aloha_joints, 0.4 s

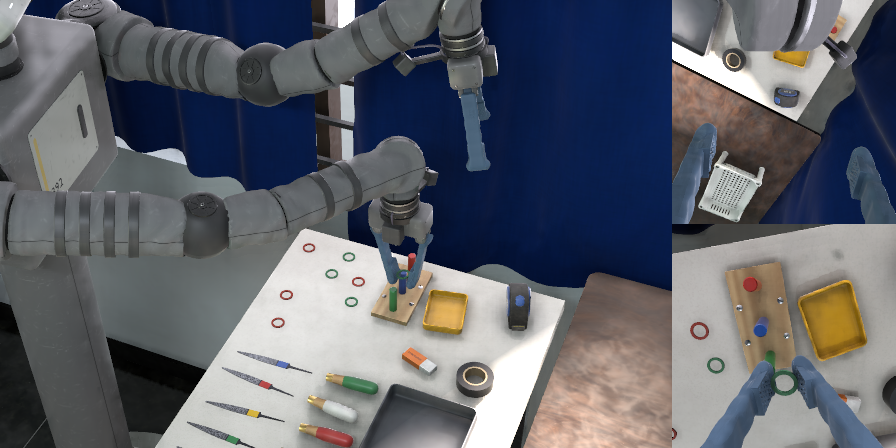R joints 81 -16 -83 35 -136 103 -65, 627 130 95, 4 2 -100, 99 -12 4, 17. L joints 93 -17 37 41 78 149 122, 731 176 382, 20 -3 -98, -19 98 -7, 124. Camera 951 -1208 1458, -23 70 -67, 96 29 -2
[1.616, -0.301, 0.649, 0.719, 1.357, 2.596, 2.125, 1.00, 1.406, -0.277, -1.451, 0.604, -2.376, 1.796, -1.133, 0.14]

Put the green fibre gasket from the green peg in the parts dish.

[1.616, -0.301, 0.648, 0.719, 1.357, 2.595, 2.125, 1.00, 1.340, -0.173, -1.387, 0.774, -2.453, 1.510, -0.943, 0.13]
